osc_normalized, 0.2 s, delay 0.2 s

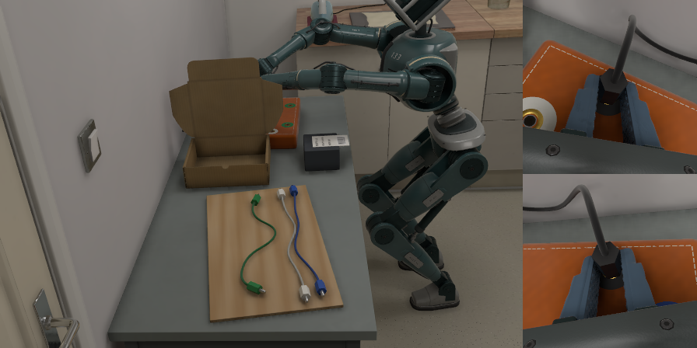R 750 -56 870, 81 11 -57, 13 -99 -1, 22. L 766 114 870, 79 11 -60, 14 -99 0, 22. Base. Camera 520 2042 1730, 4 -87 -49, -100 -1 -7

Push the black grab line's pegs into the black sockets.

[0.000, 0.000, 0.000, -0.002, -0.004, 0.000, 0.24, 0.002, 0.003, 0.000, 0.004, 0.003, 0.001, 0.24, 0.000, 0.000, 0.000]
